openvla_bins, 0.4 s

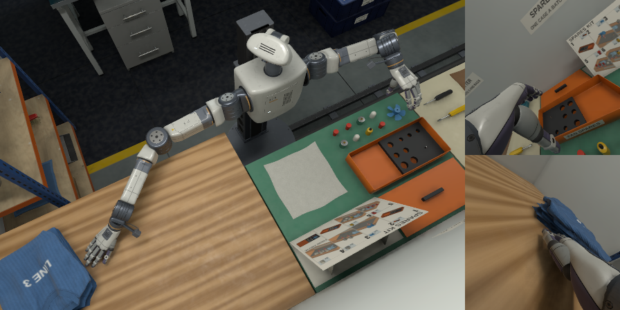R -514 399 1422, -13 57 81, -65 57 -50, 29, tips 55 104 74, 27 141 100, 5 155 100, -17 145 98, -39 120 89. L 669 -220 1339, 22 66 72, -47 -58 67, 96, tips 15 12 123, 21 -105 124, 4 -107 126, -12 -107 122, -27 -101 104. Base. Camera 2201, -4 -42 -91

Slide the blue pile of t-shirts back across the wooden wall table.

112 131 129 124 125 130 80 128 128 128 128 129 126 128 127 129 128 128 128 128 128 128 128 128 128 128 128 128 255 128 128 128 128 128 128 128 128 128 128 128 128 128 128 128 128 128 128
